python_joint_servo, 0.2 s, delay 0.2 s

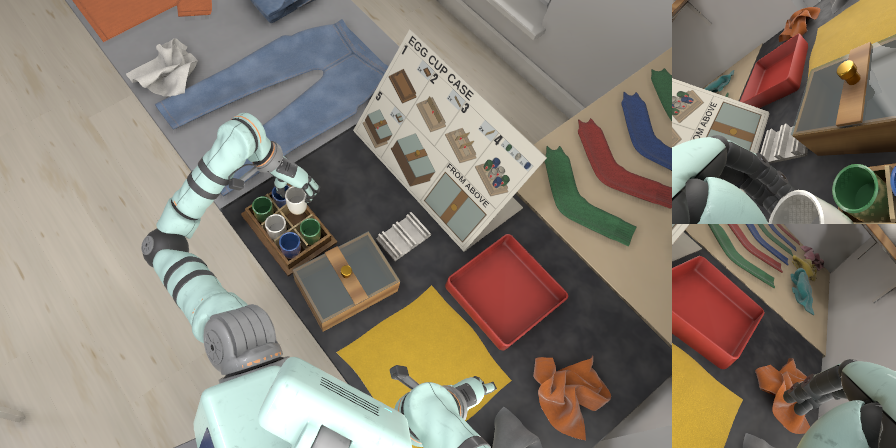R joints 149 44 -96 129 -118 89 -90, 405 9 198, 0 0 -100, 100 0 0, 81, tips 13 -10 103, 18 89 104, 3 90 105. L joints -16 59 69 111 145 -123 6, 307 523 141, 1 -1 -100, -82 58 -1, 39, tips 14 -11 105, 18 -63 105, 3 -62 105. Torso joints 120. Base. Camera 150 -54 1228, 17 40 -90, 92 -40 0
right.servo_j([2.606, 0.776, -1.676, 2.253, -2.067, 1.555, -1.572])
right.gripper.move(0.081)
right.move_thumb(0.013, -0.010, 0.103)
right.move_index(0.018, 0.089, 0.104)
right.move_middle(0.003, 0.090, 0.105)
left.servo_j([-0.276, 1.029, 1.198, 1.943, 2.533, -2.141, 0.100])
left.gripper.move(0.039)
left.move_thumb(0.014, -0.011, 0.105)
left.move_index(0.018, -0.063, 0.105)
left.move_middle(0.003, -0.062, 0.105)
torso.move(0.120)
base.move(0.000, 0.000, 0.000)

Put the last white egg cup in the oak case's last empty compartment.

right.servo_j([2.612, 0.778, -1.673, 2.254, -2.063, 1.558, -1.575])
left.servo_j([-0.247, 0.983, 1.172, 1.948, 2.509, -2.171, 0.087])
left.gripper.move(0.024)
left.move_thumb(0.015, -0.026, 0.103)
left.move_index(0.017, -0.053, 0.103)
left.move_middle(0.003, -0.058, 0.104)
torso.move(0.119)
